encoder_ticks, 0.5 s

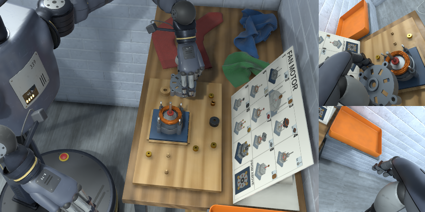R joints 98 76 -65 136 -97 93 -121, 404 -271 277, 0 0 -100, 100 0 0, 96, tips 15 -12 123, 21 106 124, 4 106 125, -13 107 122, -28 104 102. L joints 82 73 -76 113 102 -61 -20, 481 262 160, 1 0 -100, -55 84 0, 78, tips 16 2 125, 24 -91 125, 7 -91 125, -10 -43 56, -22 -42 51. Torso joints 631. Camera 721 -523 1049, -24 58 -78, 92 38 0
3165,2910,1314,3597,949,3108,668,96,15,-12,123,21,106,124,4,106,125,-13,107,122,-28,104,102,2977,2881,1184,3329,3208,1352,1817,78,16,2,125,24,-91,125,7,-91,125,-10,-43,56,-22,-42,51,631

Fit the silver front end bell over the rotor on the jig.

3166,2909,1315,3597,950,3109,668,96,15,-12,123,21,106,124,4,106,125,-13,107,122,-28,104,102,3043,2790,1176,3384,3171,1326,1956,63,16,-19,126,23,-80,125,6,-80,124,-10,-43,56,-21,-41,51,630
